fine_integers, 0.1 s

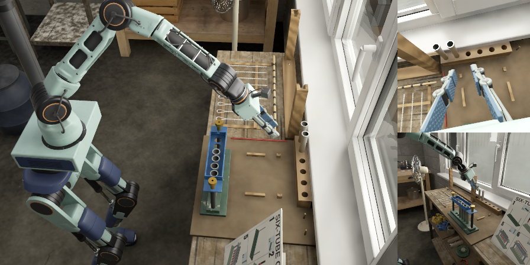R 735 82 1015, 60 6 -80, 10 -100 0, 34. Base. Camera 637 -850 2017, -11 66 -74, 99 12 -4
73475,8246,101473,-29480,-1427,-9866,3415,0,0,0

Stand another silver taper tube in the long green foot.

78218,10222,100779,-29300,-1793,-9946,3416,-5,22,-1
